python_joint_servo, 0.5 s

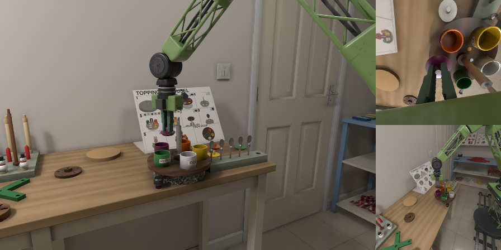R joints -10 35 101 0 44 -86, 833 141 134, 0 0 -100, -99 -11 0, 13. Torso joints 611. Base. Camera 168 758 376, 66 -72 -23, -74 -67 0
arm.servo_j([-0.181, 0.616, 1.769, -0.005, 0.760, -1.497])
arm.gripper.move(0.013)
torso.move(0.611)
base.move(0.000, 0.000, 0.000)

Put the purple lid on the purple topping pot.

arm.servo_j([-0.229, 0.633, 1.776, 0.001, 0.735, -1.454])
arm.gripper.move(0.000)
